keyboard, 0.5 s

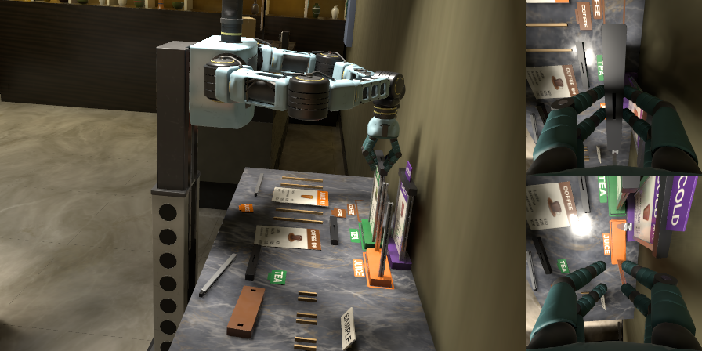R 346 463 1431, 4 100 0, 99 -4 -13, 20, tips 18 -18 131, 19 18 131, -19 18 131, -19 -18 131. L 397 514 1635, 0 100 0, 99 0 -12, 17, tips 18 16 130, 19 -17 131, -19 -17 131, -19 17 131. Base. Camera 782, 2 34 94, 100 -5 0

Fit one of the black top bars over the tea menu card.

R> x1 L> d1 f5 x15
